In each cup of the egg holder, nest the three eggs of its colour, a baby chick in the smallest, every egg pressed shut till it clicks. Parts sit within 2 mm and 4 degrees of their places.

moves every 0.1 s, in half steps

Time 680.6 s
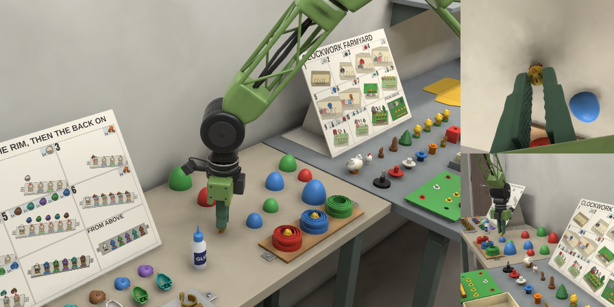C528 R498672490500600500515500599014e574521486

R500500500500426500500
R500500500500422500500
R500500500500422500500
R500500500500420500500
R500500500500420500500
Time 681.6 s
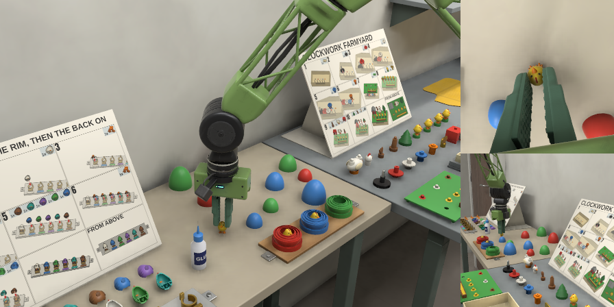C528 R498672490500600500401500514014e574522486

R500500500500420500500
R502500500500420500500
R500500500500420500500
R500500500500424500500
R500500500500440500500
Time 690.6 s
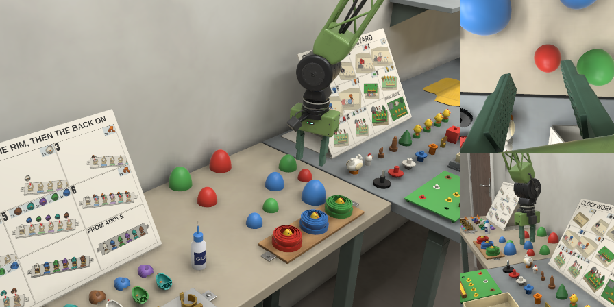C528 R552662548500600500415500553050e607501522

R493516520500524500500
R497512510500516500500
R498510504500508500500
R500504500
hold
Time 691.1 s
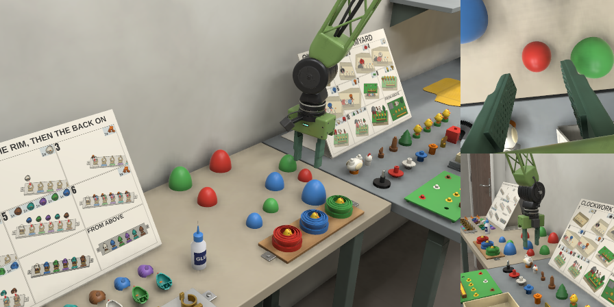C528 R551665551500600499423501564050e605503525

hold
R500512500
R500524500
R498534500500502500500
R500534500
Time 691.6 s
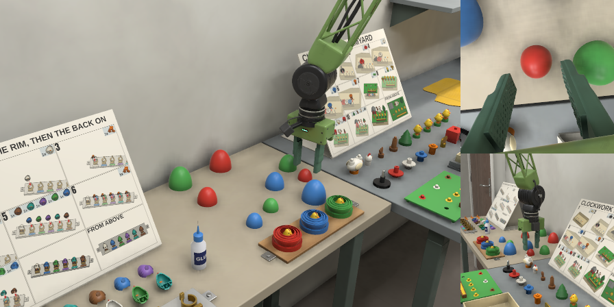C528 R551669551500600499423501564050e602505526

R500530500
R500522500
R500514500
R500508500
R500502500
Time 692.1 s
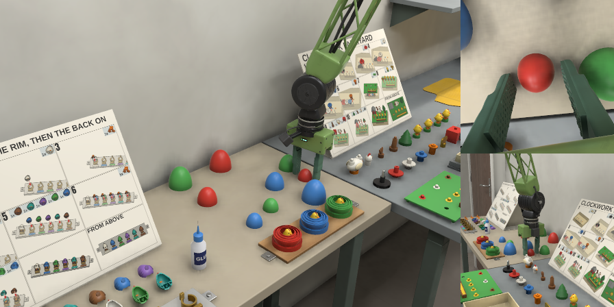C528 R551675551500600500424500564050e598509528

hold
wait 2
R500500500500500500460
R500500500500500500460
R500500500500500500460
R500500500500500500460
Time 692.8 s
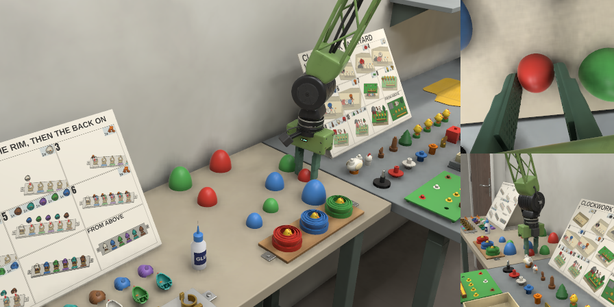C528 R551675551500600500424500564036e598509528

hold
hold
R500498500
R500492500
R500480500
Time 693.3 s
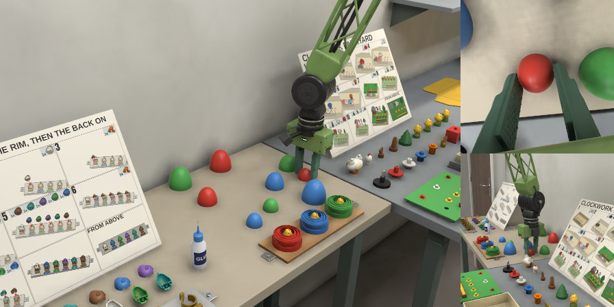C528 R551674551500600500424500564034e599508528

R500468498
R495454486
R492440468
R486442445
R479456423
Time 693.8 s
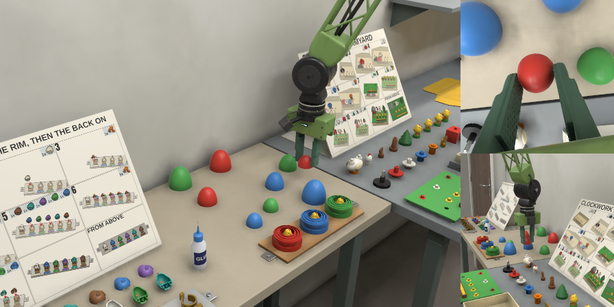C528 R549661544500600500424500564034e606500519

R474474405
R474488399
R473496397
R471500398
R473500397
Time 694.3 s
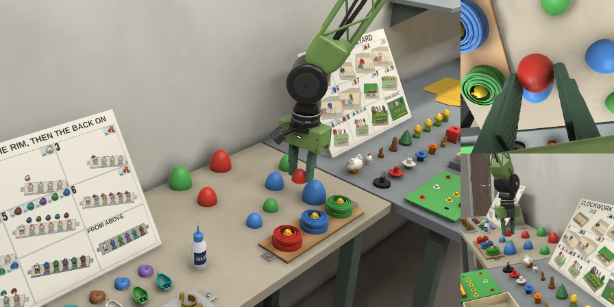C528 R542658516500600500423500564034e604498502

R473500397
R473500397
R471500398
R474500407
R481500423
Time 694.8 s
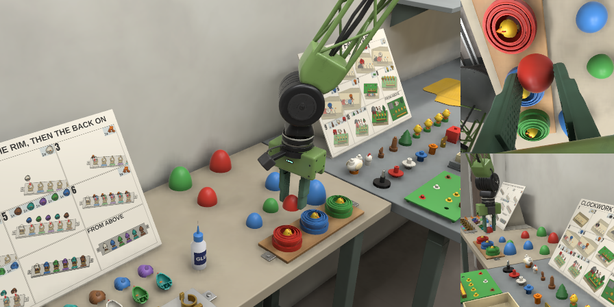C528 R534658489500600500424500564034e600499485

R486500445
R490500465
R495500482
hold
hold
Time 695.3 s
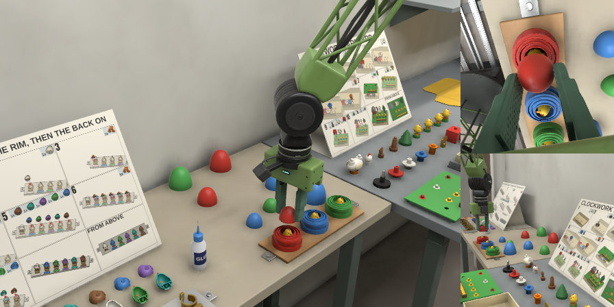C528 R532658480500600500424500564034e598500480

hold
R500508500
R500518500
R500526500
R500526498
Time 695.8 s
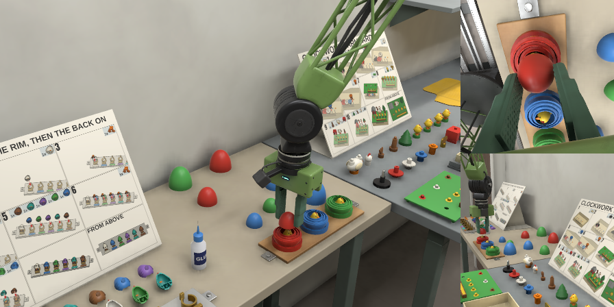C528 R532662480500600500424500564034e596501480

R500524498
R500518500
R500508502
R500504500
hold
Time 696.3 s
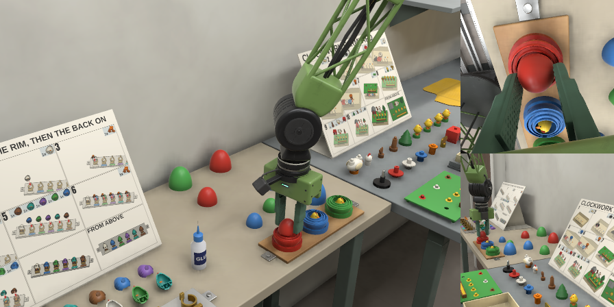C528 R532665480500600500424500564034e593504480

hold
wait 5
R500502500
R500506500
R500508500
R500506500
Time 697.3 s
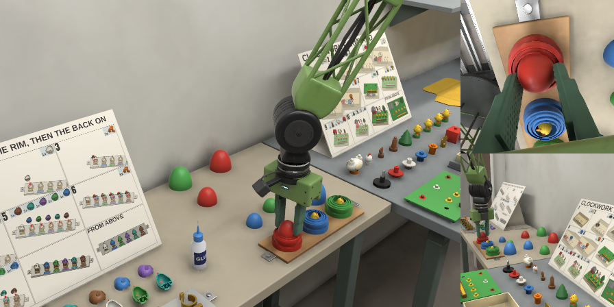C528 R532666480500600500424500564034e592504480

R500504500
R500504500
R500504500
hold
R500502500
R500500500
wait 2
R500500500500500500515
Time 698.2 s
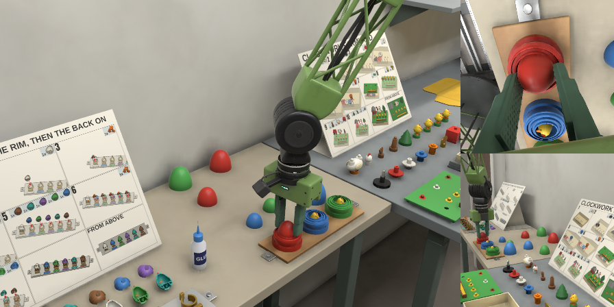C528 R532667480500600500424500564034e592504480

R500500500500500500509
hold
hold
R500498500
R500494500
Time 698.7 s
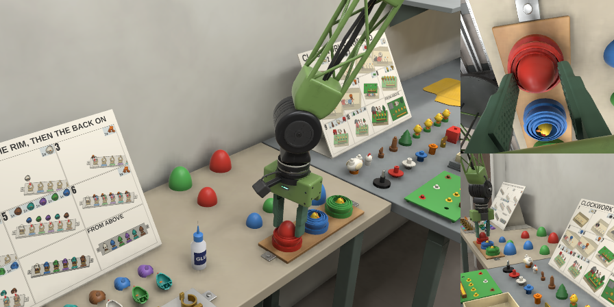C528 R532666480500600500424500564044e592504480

R500488500
R500480500
R496470504
R489460513
R476466530
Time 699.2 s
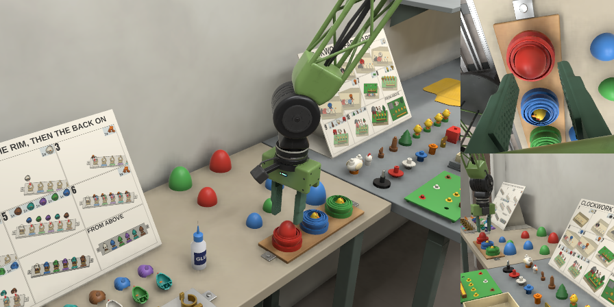C528 R531658482500600500423500564044e597501480

R459480551
R448496565
R446510568
R454522557
R466532538
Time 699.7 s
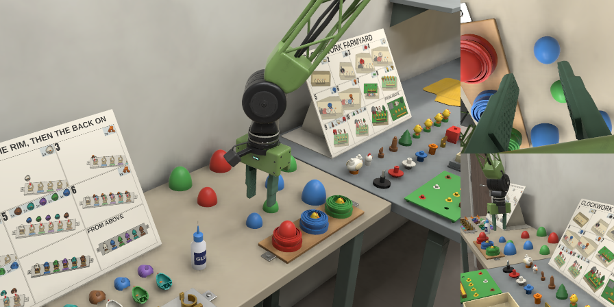C528 R518659497500600499424501564044e591506490

R483534521
R493526508
R498516502
hold
hold
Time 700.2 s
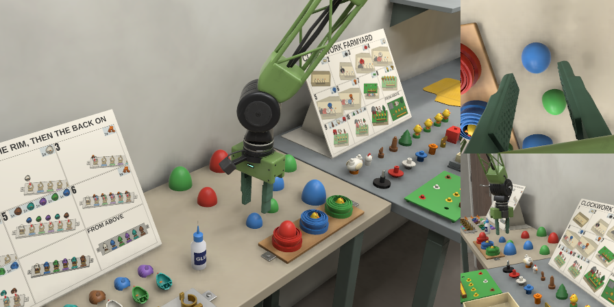C528 R516665499500600500423500564044e586510492

hold
R500512500500500500506
R500524500
R500532500
R500534500
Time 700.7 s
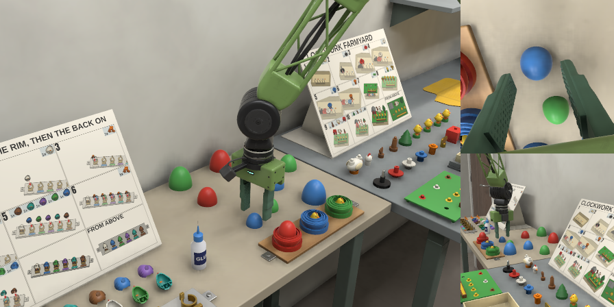C528 R516670499500600500423500564050e583513492

R500530500
R500522500
R500512500
R500510500
hold
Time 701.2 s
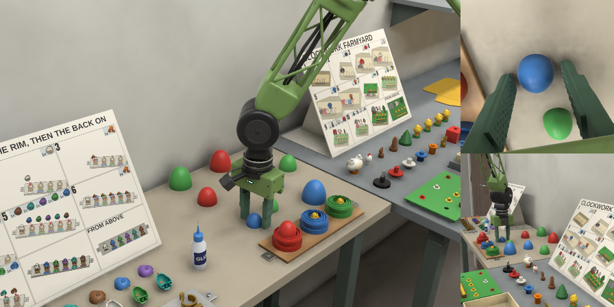C528 R516675499500600500423500564050e580516493

hold
hold
R500500500500500500460
R500500500500500500460
R500500500500500500460
R500500500500500500461
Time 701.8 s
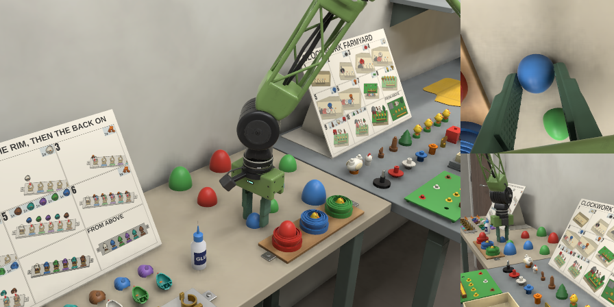C528 R516675499500600500423500564035e580516493

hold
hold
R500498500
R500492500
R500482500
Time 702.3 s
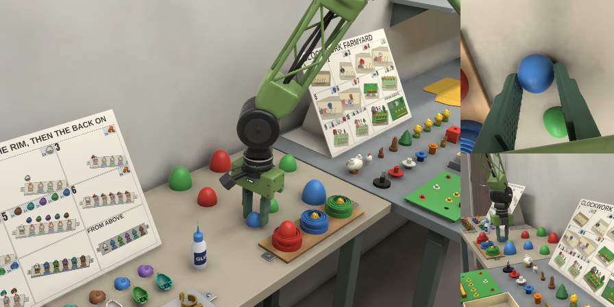C528 R516675499500600500423500564035e580515492

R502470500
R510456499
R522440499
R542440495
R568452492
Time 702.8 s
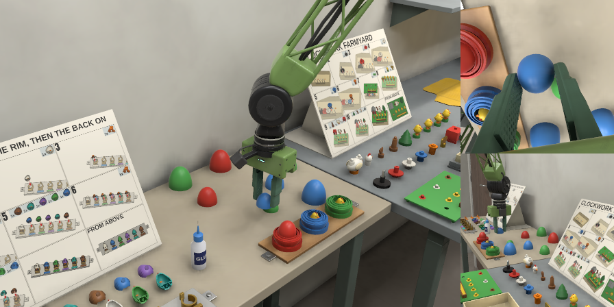C528 R523661499500600500423500564036e591506491

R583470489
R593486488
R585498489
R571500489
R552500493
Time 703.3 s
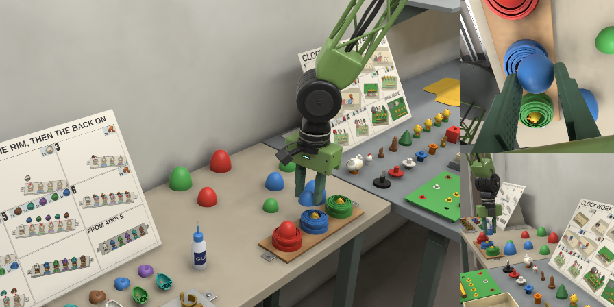C528 R545658496500600500424500564035e604496490

R534500496
R516500497
R506500500
hold
R500500500
hold
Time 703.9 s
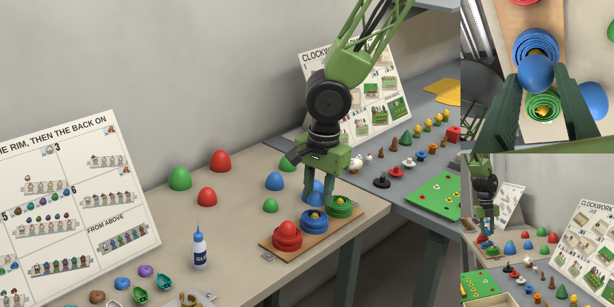C528 R549658495500600499424500564035e607495489

R500504500
R500514500
R500522500
R500528500
R500526500
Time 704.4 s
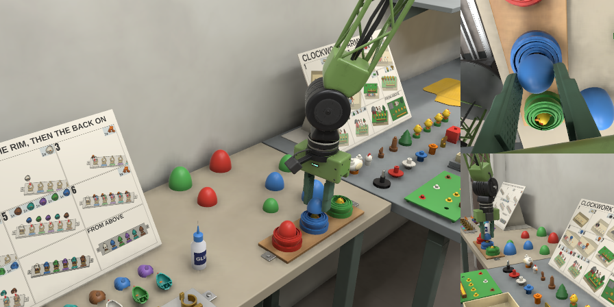C528 R549663495500600499423501564035e603497490

R498520500
R500512500
hold
R500502500
hold
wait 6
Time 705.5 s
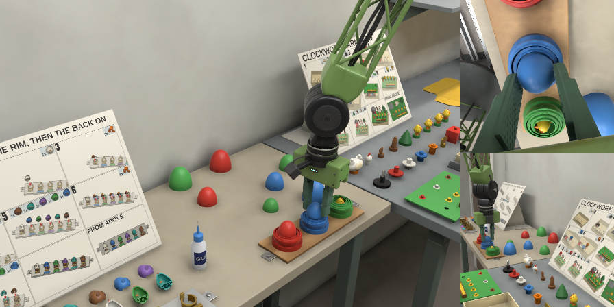C528 R549665495500600500423500564035e600499490

R500504500
R500506500
R500508500
R500506500
R500506500
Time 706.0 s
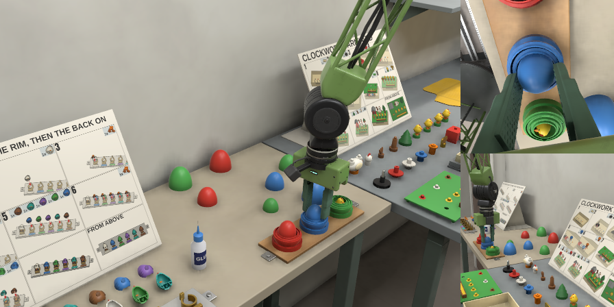C528 R549667495500600499423500564035e599500490

hold
R500504500
hold
R500502500
R500500500
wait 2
R500500500500500500515
R500500500500500500509
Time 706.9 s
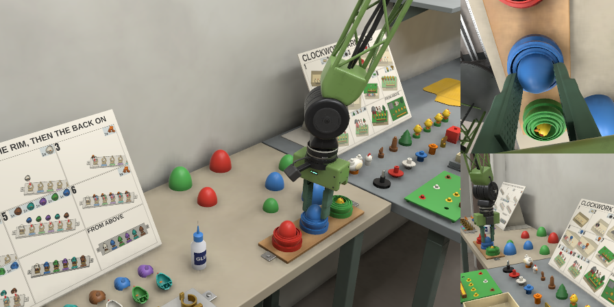C528 R549667495500600499424500564038e599500490

hold
hold
hold
R500496500
R500490500
R500482500
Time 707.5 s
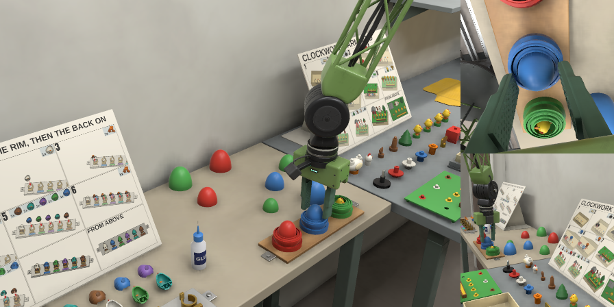C528 R549665495500600499423500564044e600499490

R498474502
R489466511
R473460522
R455472541
R438490558
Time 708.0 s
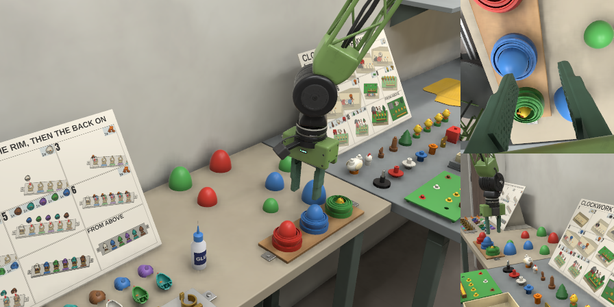C528 R543657500500600500423500564044e604496492

R428506565
R430512561
R447526545502500502500
R466536530
R483532515
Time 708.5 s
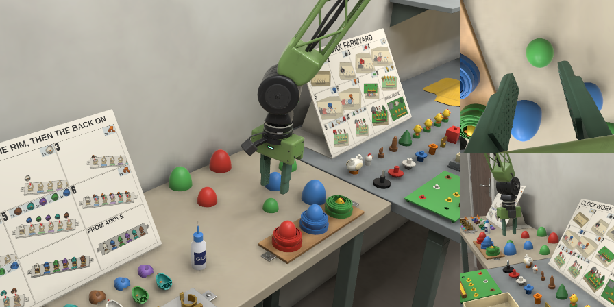C528 R527662514500600500423500564044e594505501

R492522506
R498510500
hold
hold
hold
R500512500500500500506
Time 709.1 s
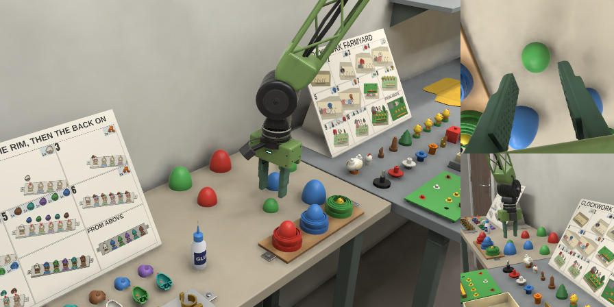C528 R526665515500600500423500564044e591507501

R500524500
R500534500
R502534500
R500530500
R500522500
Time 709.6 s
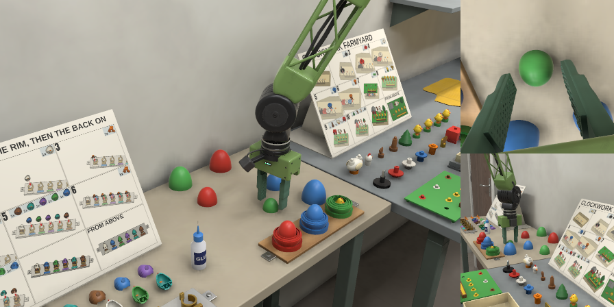C528 R526673515500600500423500564050e586512503

R500514500
R500508500
hold
R500502500
hold
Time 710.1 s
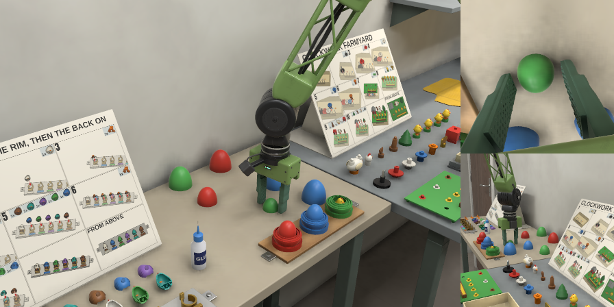C528 R526675515500600500423500564050e585513503

hold
R500500500500500500460
R500500500500500500460
R500500500500500500460
R500500500500500500462
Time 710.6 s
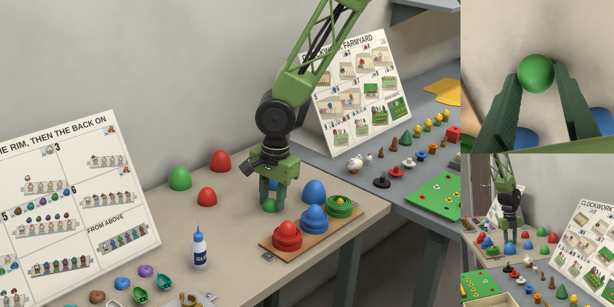C528 R526675515500600500423500564036e585513503

hold
hold
R500498500
R500494500
R502486500
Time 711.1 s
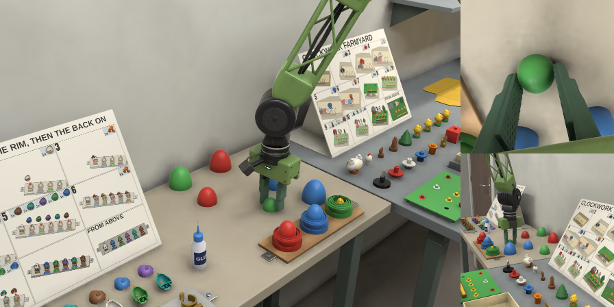C528 R526675515500600500423500564035e585513503

R502474500
R506460500
R522444497
R544436495
R572446491
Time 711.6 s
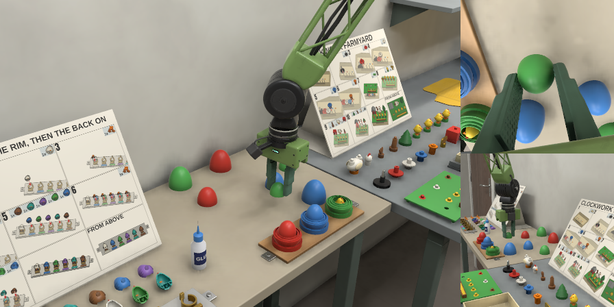C528 R531662514499600500423499564035e596504501

R593466488
R605484487
R606494489
R590500490
R569500490
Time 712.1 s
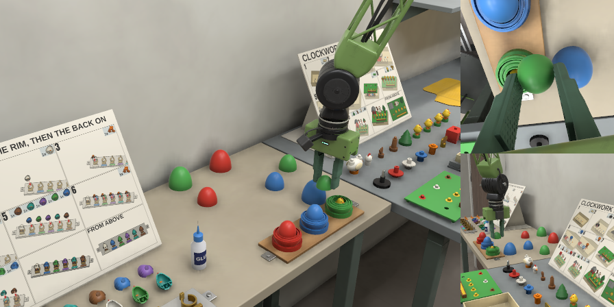C528 R556658512499600500424499564035e612492499

R548502493
R528500496
R512500499
hold
hold
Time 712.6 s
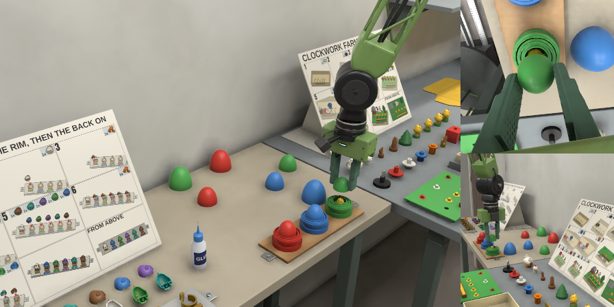C528 R565658510500600500423500564035e615491499

hold
R500508500
R500518500
R500526500
R500528500
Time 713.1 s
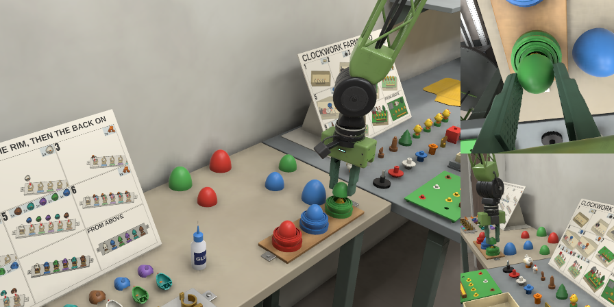C528 R565662510500600500423500564035e612493500

R500524500
R500516500
R500508500
R500506500
hold
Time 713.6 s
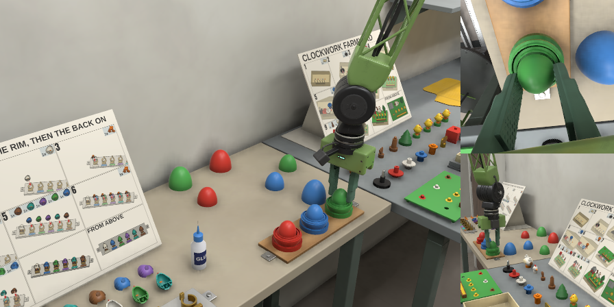C528 R565666510500600500423500564035e608495501

hold
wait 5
R500500500500512500500
R500500500500520500500
R500500500500514500500
hold
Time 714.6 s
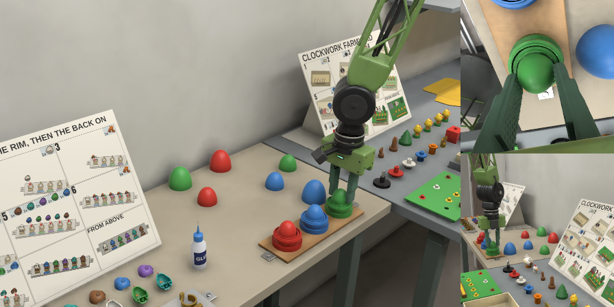C528 R565666510500600500430500571035e608495501

hold
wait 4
R500502500
R500506500
R500508500
R500506500
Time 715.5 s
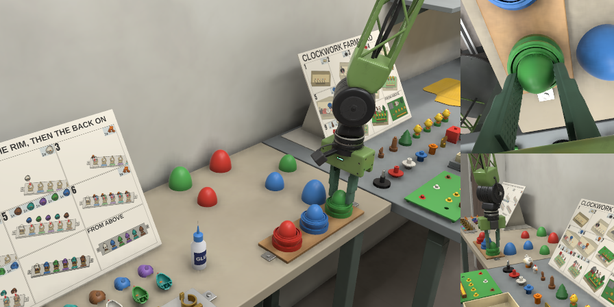C528 R565667510500600500430500572035e607496501

R500504500
R500504500
R500504500
hold
R500502500
R500500500
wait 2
R500502500500500500514
R500500500500500500509
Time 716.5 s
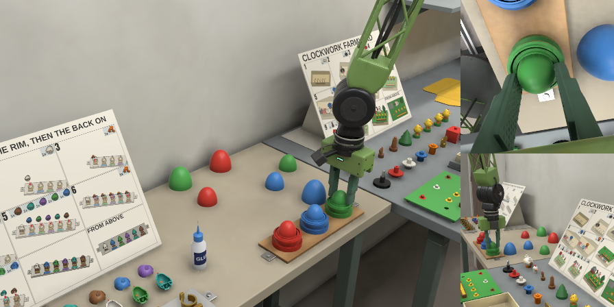C528 R565667510500600500430500572036e607496501

hold
hold
hold
R500496500
R500490500
R500480500
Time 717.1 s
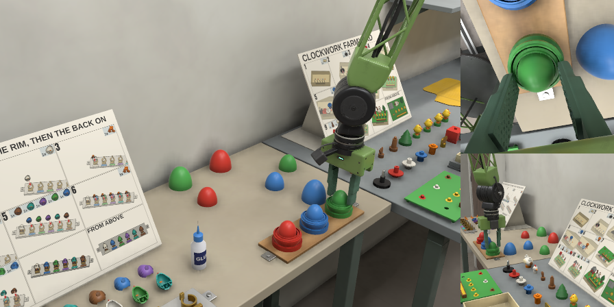C528 R565666510500600500430500572044e608495501

R498472502
R491466519
R484464539
R472476564
R461486585
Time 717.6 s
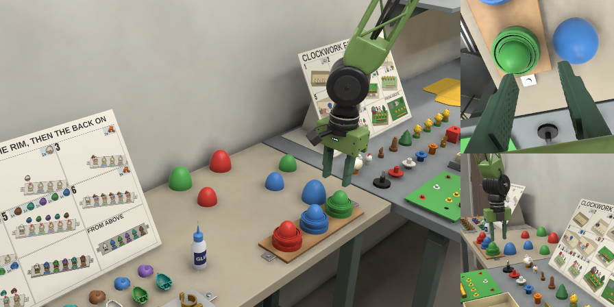C528 R562657519500600500430500571044e614492504

R456496597
R458498597
R458502595
R458502595
R458506595
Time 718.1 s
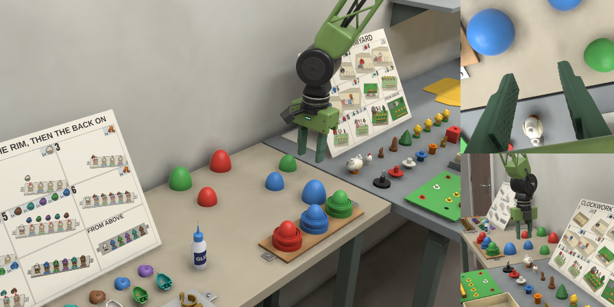C528 R550657545500600500430500572044e609498519

R458508593
R465514578
R474516558
R484518535
R493516516
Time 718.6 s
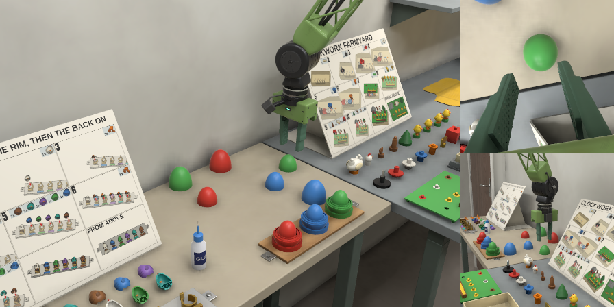C528 R541661564500600500430500572044e604506530

R496510506
hold
hold
hold
R500500500500500500517
